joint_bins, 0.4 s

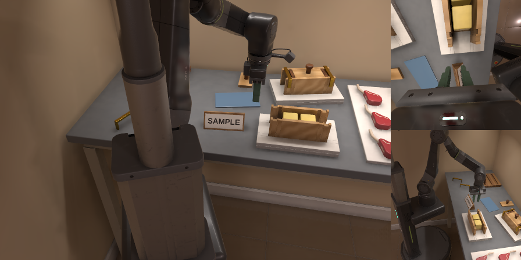R joints 44 23 96 0 61 69, 308 -338 132, -1 0 -100, -92 40 1, 24. Torso joints 457. Base. Camera -524 -8 704, 77 -12 -63, -18 -98 -4

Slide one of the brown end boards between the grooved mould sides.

82 128 126 128 130 174 56 128 128 128 128
